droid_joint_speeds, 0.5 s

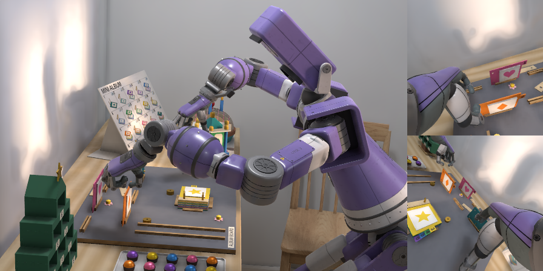R joints 136 54 -90 127 74 -70 53, 481 -104 172, 0 0 -100, 91 42 0, 96, tips 15 -12 123, 23 103 125, 6 106 126, -10 40 66. L joints 103 56 -58 90 70 -68 44, 635 262 121, -1 -31 -95, -99 -13 5, 16, tips 17 -25 107, 18 -68 108, 7 -44 74, -10 -40 66. Torso joints 328. Base. Camera 365 1854 763, 4 -96 -28, -100 -5 6

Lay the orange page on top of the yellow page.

[0.00, 0.00, 0.00, 0.00, 0.00, 0.00, 0.00, 0.00, 0.000, 0.000, 0.000, 0.000, 0.000, 0.000, 0.000, 0.000, 0.000, 0.000, 0.000, 0.000, -0.06, 0.00, -0.01, 0.01, -0.04, 0.06, 0.02, 0.91, -0.001, -0.008, -0.001, 0.000, 0.010, 0.000, 0.000, 0.000, 0.000, 0.000, 0.000, 0.000, 0.000, 0.000, 0.000, 0.000]
